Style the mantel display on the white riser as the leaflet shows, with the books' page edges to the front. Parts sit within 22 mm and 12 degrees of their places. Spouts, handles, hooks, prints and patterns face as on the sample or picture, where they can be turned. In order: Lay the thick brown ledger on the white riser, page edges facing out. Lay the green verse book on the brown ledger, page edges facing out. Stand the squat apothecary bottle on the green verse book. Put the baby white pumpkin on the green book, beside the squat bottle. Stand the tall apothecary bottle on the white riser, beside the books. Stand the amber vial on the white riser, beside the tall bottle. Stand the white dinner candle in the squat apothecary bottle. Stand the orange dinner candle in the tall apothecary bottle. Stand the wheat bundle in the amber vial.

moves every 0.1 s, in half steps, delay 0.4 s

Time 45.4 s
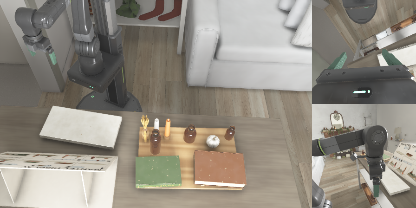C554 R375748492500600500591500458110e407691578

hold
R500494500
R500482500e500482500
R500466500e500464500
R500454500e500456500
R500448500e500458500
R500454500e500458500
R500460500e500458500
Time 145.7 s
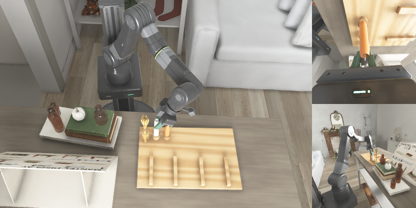C554 R506770418457590496509500400019e487688495

R494454514501502497500
R487450527500502496500
R471444544501500493500
R454438554502496490500
R437434544503490492500
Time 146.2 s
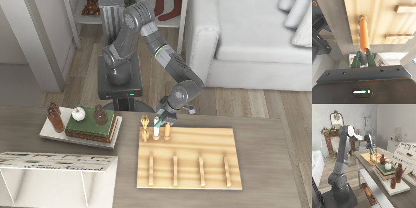C554 R506767418457590496509500400019e486687496

R425432525501486493500
R421432509502484495500
R418432498502484495500
R417436492501488493500
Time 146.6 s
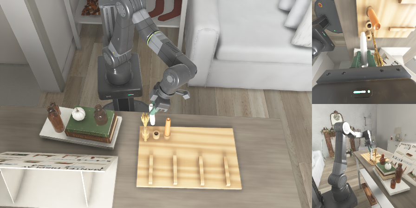C554 R498753427462593496511500401019e477681506

R413440489503490492500
R413442489503492489500
R415440488503492489500
R415442488502492490500
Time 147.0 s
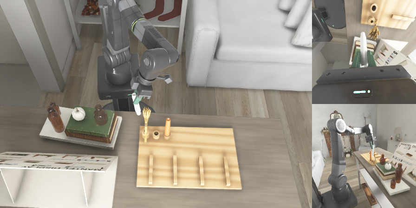C554 R481739428468594493522500402019e465676516

R414444486501492493500
R414456486501492497500
R419472488499492503500
R439494491
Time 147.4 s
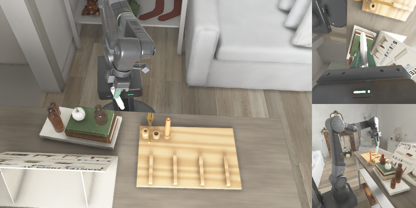C554 R463726426476597493529500404019e458675519

R462508497500498504500
R484510499500500504500
hold
R501500502
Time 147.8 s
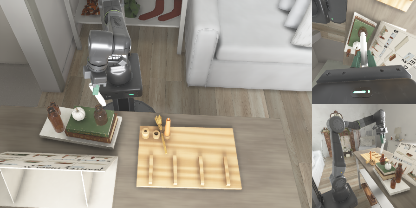C554 R446718423479597492534500406019e455675518

hold
hold
hold
R501500502
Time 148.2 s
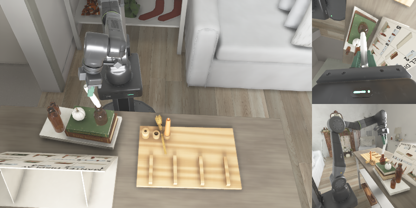C554 R441720422477597492534500406019e454675518

R504500503
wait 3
R498500501497500499500
R497502499
R496504500
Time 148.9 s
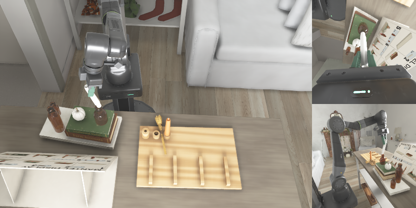C554 R442720422477597492534500406019e454675518

R494506501
R493506499
R493504499
R496506500
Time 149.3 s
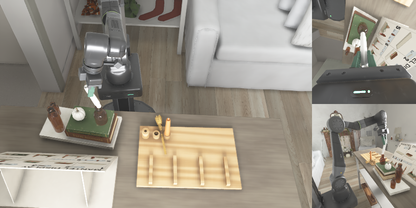C554 R442720422477597491534499406019e454675518

R498506501
R501504502
hold
hold
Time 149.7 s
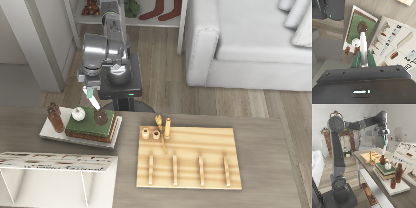C554 R440722421477597491534499406019e454675518

R498502501
R501502502499500503500
R509502504495500512500
R520502508491500523500
R523504509491500525500
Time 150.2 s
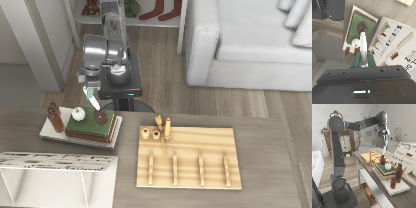C554 R440722421477597491534499406019e454675518

R517508507491500523500
R509520504494500514500
R504532503
R500532500499500503500
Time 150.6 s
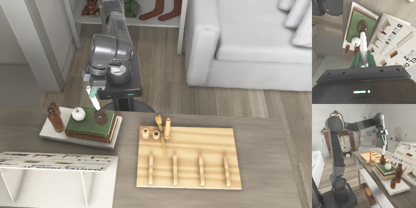C554 R443722422467594487534499406019e455675520

R499526498
hold
R497522499
hold
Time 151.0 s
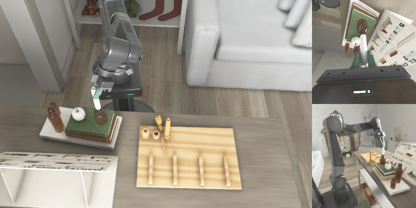C554 R445726423460590484534499406019e455674523

hold
R499510498502500499526
R501502502500500500500
R499500503
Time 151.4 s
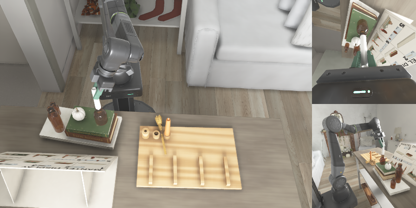C554 R445727424459590483534498406019e455674523

hold
R499498503
R502496504
R509480504
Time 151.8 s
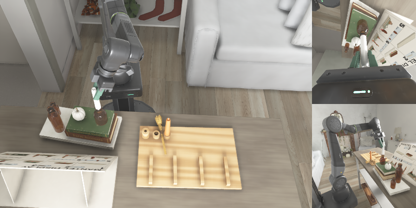C554 R446727424459590484534499406035e455674524

R517460507
R529436512
R541424514
R564456510
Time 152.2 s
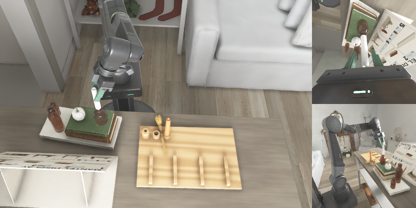C554 R446727424459590483534498406045e455674524

R581500500
R592534495
R594550494502500499500
R592556495
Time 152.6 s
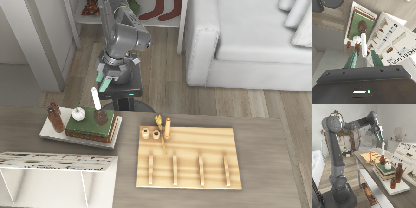C554 R453713426459590483534498406045e456674524

R592556495
R592556495
R593556492
R593554492
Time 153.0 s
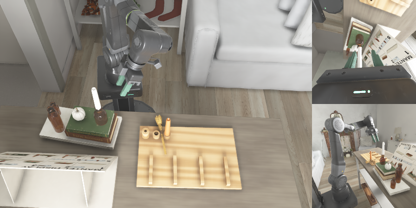C554 R471719425459590484534499406045e461675519

R592554495501500497500
R590556496
R589556494
R587552493
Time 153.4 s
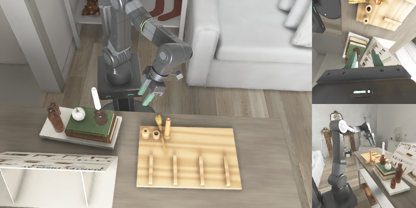C554 R494733424459590484534499406045e470678513

R579546495502500499500
R557536497
R536522499
R514508502
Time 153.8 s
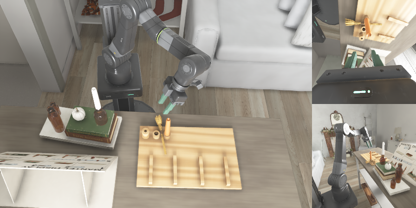C554 R515745422459590485534499406045e482683505

hold
hold
hold
hold
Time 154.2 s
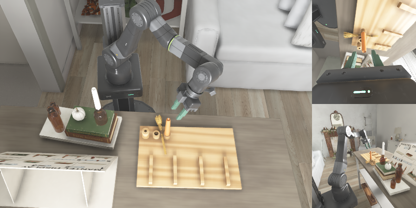C554 R526752421459590485534500406045e492688501

R496498500
R494498501
hold
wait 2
R491512500
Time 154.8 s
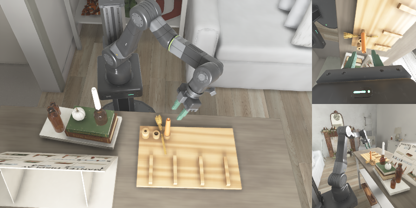C554 R526752421459590485534500406045e492688500

R483530498
R475548495500498500500
R471556492
R472552494
R478544496
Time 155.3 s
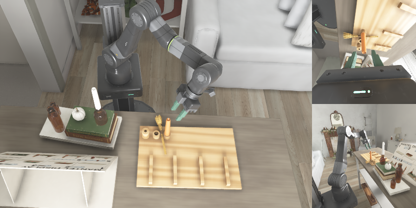C554 R525754421459590485534500406045e492688500

R483532498
R486522498
R491512500
hold
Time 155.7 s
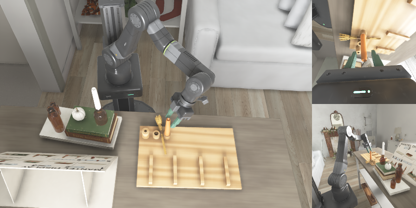C554 R521765419459590485535500406045e491688499

hold
hold
R496496502500500500465
hold
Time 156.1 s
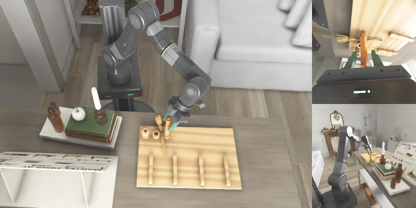C554 R518770418459590485535500406045e491689498

hold
hold
hold
hold
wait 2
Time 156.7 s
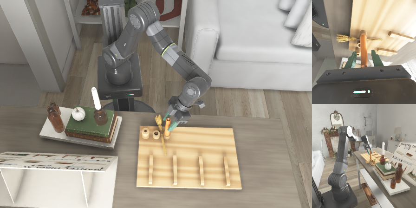C554 R518770418459590485535500406045e491689498

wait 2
R499482503
R499464503
R496450502
R492442502
R471434509499498498500
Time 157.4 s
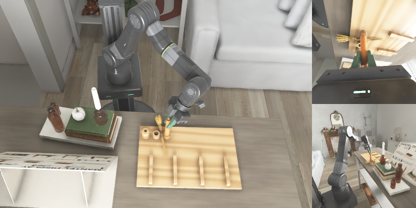C554 R518770418459590485535500406018e491689498

R446428517500496496500
R422438527502496495500
R408452532503496496500
R403462535503496496500
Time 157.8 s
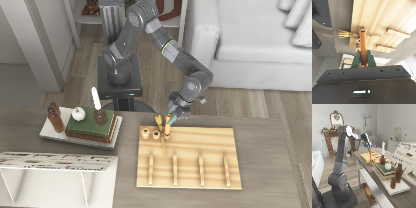C554 R518761418459590485535500406018e489687500

R402464538503498496500
R403464539502498495500
R405464538
R404464537503500496500
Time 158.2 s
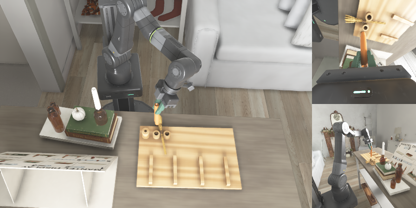C554 R503748423463592484538500407018e476680509

R403464535504502495500
R403462530503502494500
R403462526502502495500
R402462520502504495500
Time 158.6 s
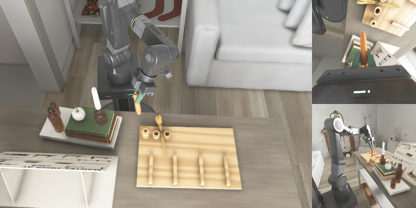C554 R482740431467593485539499408018e461675522

R401462513503506494500
R399464505503506494500
R399468496502506495500
R398470490503506496500
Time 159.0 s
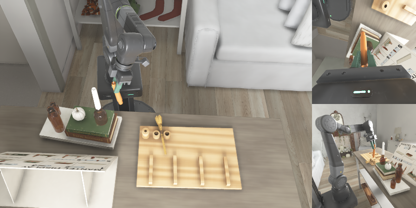C554 R461732438471595487539499408018e453673533

R398474481501504497500
R398478474501504497500
R398482470
R398488465
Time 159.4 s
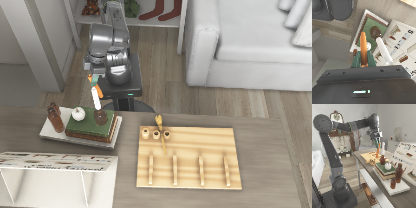C554 R439725439476597490535499406018e451673536

R400494460
R406500459501496502500
R416506460499496503500
R441514470499496503500
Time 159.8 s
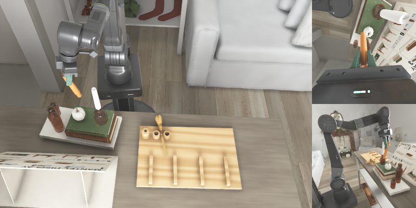C554 R416720434478597492532499405018e450674527

R467518484499498503500
R487512493
hold
hold
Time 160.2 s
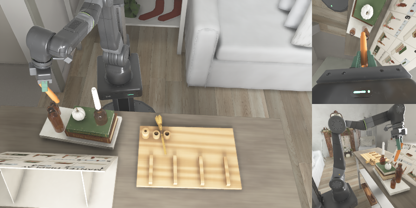C554 R398719426478597492534500406018e445676514

hold
hold
hold
R506498503
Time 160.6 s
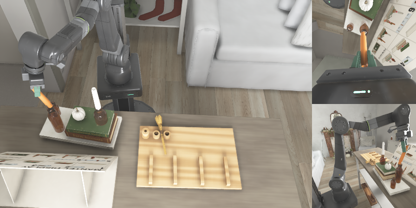C554 R391723423477597491535500406018e444677510

hold
hold
R501500502
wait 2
R501498497
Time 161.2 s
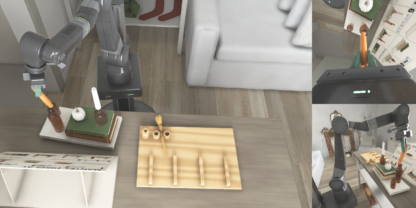C554 R392722423477597491535500406018e444677511

R500498491
R500498491
hold
R503496501
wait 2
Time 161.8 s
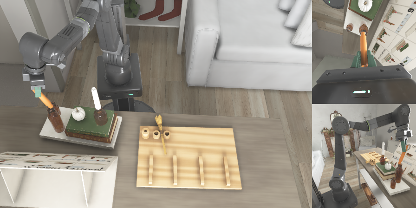C554 R392723422477597491535500406018e444677509

R501500502
R501502502
R499504503
R496504502
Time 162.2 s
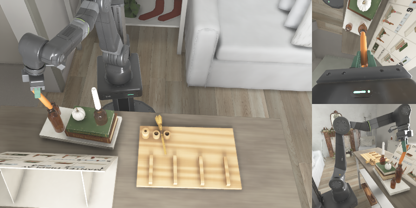C554 R392722421477597491535500406018e444677509

R496504500499498498500
R495506498
R496506500500500500500
R501506502
hold
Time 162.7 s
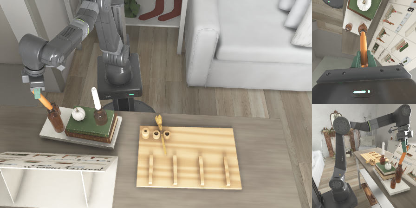C554 R391723421477597491534500406018e443677509

hold
R501500502
hold
hold
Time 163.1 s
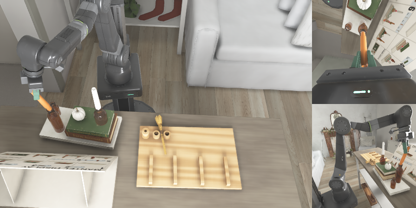C554 R390725420478597491535500406018e443678508

R508500503497500508500
R521500505494500519500
R527500508491500523500
R523502509490500523500
R513514507493500517500
R506528503
